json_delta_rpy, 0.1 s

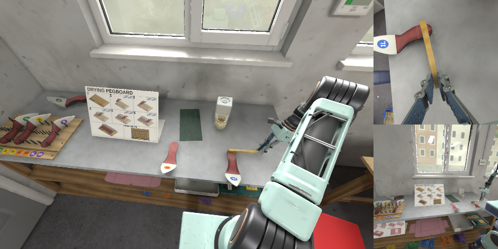R 480 -216 45, -20 41 -89, 98 2 -21, 13. Base. Head 6 49. Camera -2 143 764, 66 7 -75, 10 -99 0

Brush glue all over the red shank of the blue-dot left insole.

{"arm": {"position": {"x": 0.0, "y": 2.3, "z": 1.1}, "grip": 0.07}}
